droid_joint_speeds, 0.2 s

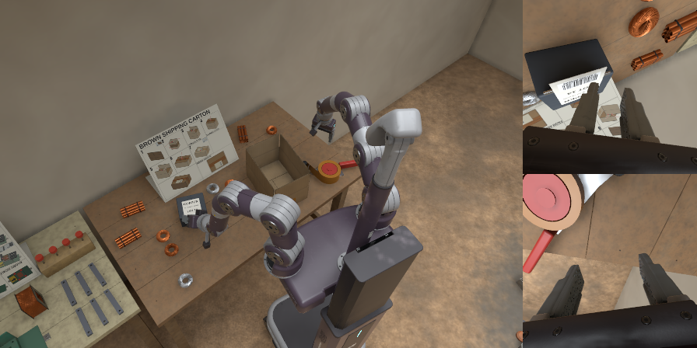R joints 12 53 -1 82 -10 37 51, 570 -317 168, 12 -13 -98, 82 58 2, 72. L joints 29 7 85 73 -9 -39 -39, 470 393 120, 74 30 -60, 8 84 53, 30. Torso joints 768. Base. Camera -430 518 1494, 55 -28 -78, -47 -88 -1

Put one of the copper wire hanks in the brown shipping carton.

[0.00, 0.00, 0.00, 0.00, 0.00, 0.00, 0.00, 0.23, 0.14, 0.16, -0.44, -0.04, 0.66, 1.12, 0.12, 0.54, 0.000, 0.000, 0.000, 0.00]
